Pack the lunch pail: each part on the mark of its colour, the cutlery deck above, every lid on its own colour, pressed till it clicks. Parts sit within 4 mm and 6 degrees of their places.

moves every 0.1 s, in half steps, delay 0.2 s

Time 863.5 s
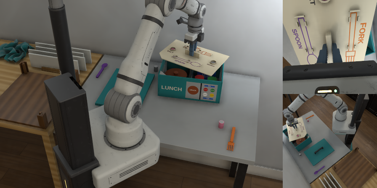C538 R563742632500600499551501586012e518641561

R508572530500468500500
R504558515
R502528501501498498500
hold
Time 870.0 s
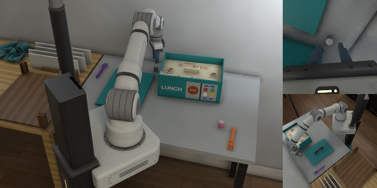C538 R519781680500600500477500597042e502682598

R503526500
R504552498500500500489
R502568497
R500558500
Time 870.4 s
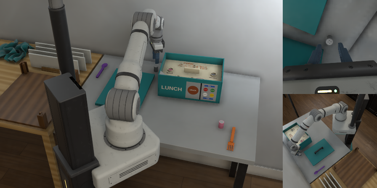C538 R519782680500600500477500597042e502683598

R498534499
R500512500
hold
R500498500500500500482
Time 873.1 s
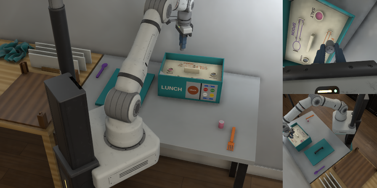C538 R556746657500600500473500596022e517656578

R615534426498496499500
R603536433
R577532449
R549528468501500498500
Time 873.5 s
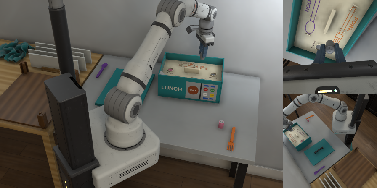C538 R580751641499600500471500596022e530657571

R522516486
R506506495
hold
hold
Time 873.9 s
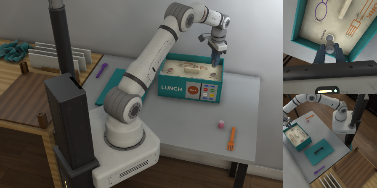C538 R592757634500600500470500595022e537661569

R500520500
R500540500
R500550500
R499542502
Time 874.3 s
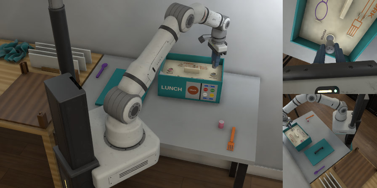C538 R592759633500600500470500595022e537661569

R497526500
hold
hold
hold
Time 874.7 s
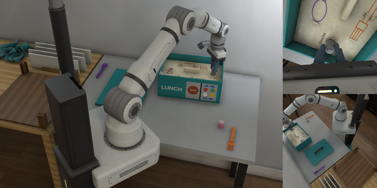C538 R592767634500600500470500595022e538665571

R503500500
R503502500
R501504498
R500506500
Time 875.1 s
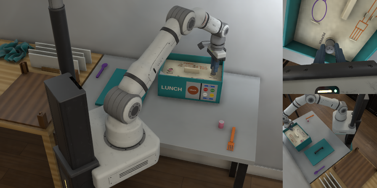C538 R592767634500600500470500595022e538665571

R500508500
R500508500
R498508499
R498508499
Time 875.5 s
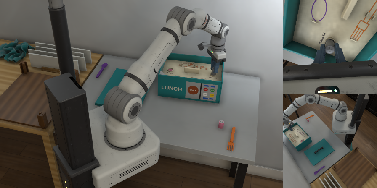C538 R592768634500600500470500595022e539666571

R500508500
R500504500
hold
hold
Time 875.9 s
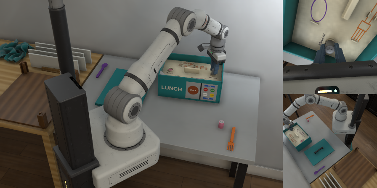C538 R592770634500600500470500595022e539666571

R500498500500500500512
hold
hold
hold
hold
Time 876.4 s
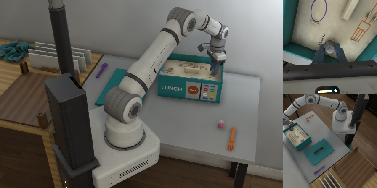C538 R592770634500600500470500595027e539667571

hold
R498478499
R499454494500502500500
R503434471500512500500
R508432440500526500500
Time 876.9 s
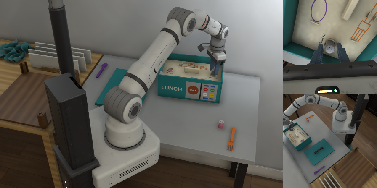C538 R592769633500600500470500595034e539666571

R509448406500550500500
R510470388500574500500
R511494379499586502500
R511506379499590502497
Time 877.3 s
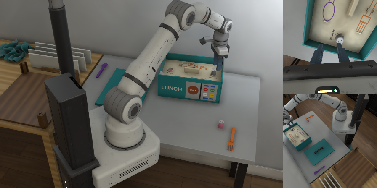C538 R593756623500600500488500599034e537654562

R511516379497592500497
R510522380498592499500
R512530382498590499500
R511534383500590500500
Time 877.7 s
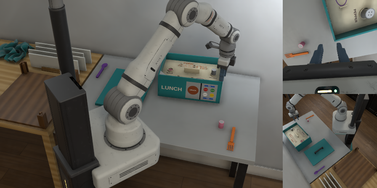C538 R596757598500600500549500587034e537645549

R511540386499592502500
R510544388499592502500
R510554390497590500500
R510560395498586499500
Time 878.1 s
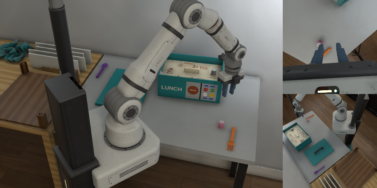C538 R599763574500600501592500540031e540641539

R507570405498572499500
R507576420500554500500
R505570447499530502500
R504552473
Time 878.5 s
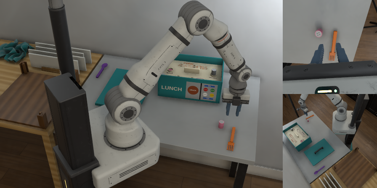C538 R601776553500600500598500481031e547644531

R500526493
hold
R500500500
hold
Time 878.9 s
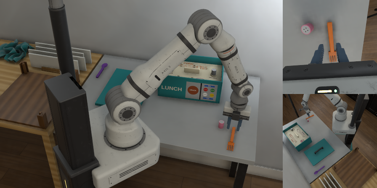C538 R602787545499600500595501468031e554650529

hold
R500498500
R502510501
R504534501
R506550502500500500490
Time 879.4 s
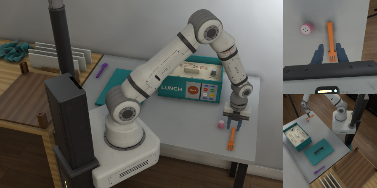C538 R602787545499600500595501469031e554650529

R504552501
R500538500
R498520499
hold
